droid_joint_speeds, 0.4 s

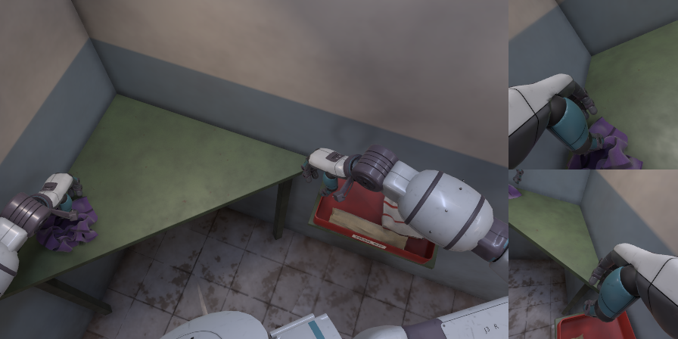R joints 124 103 -103 132 80 -53 21, 493 -432 172, -7 10 -99, 97 22 -5, 33, tips 22 32 153, 30 86 154, 6 85 154. L joints 95 59 -78 110 54 -57 41, 741 227 91, 0 0 -100, -95 30 0, 42, tips 21 -27 153, 30 -89 155, 6 -89 154. Torso joints 452. Base. Camera 111 -87 1286, 40 -16 -90, -38 -92 0

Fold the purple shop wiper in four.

[-0.05, -0.22, 0.04, 0.04, -0.06, 0.06, 0.45, 0.75, 0.000, 0.001, -0.001, 0.000, -0.005, 0.000, 0.000, -0.006, 0.000, -0.09, 0.01, -0.01, -0.03, -0.09, 0.11, 0.01, 0.65, 0.000, 0.000, 0.000, 0.000, 0.000, 0.000, 0.000, 0.000, 0.000, 0.000, 0.000, 0.000, 0.000]
